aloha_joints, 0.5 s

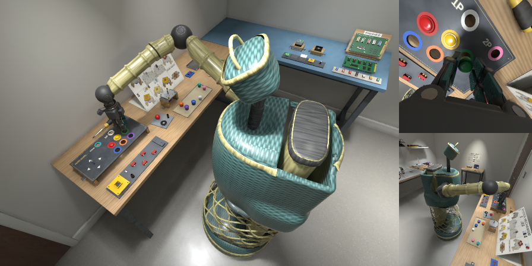R joints 117 22 61 94 115 73 -138, 770 -3 111, -1 0 -100, 32 -95 0, 30. Torso joints 520. Base. Camera 28 513 980, 27 -55 -79, -93 -37 -5
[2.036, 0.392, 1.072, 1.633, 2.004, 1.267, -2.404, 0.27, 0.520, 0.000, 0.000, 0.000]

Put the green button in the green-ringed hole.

[2.018, 0.388, 1.070, 1.631, 1.989, 1.248, -2.412, 0.01, 0.520, 0.000, 0.000, 0.000]
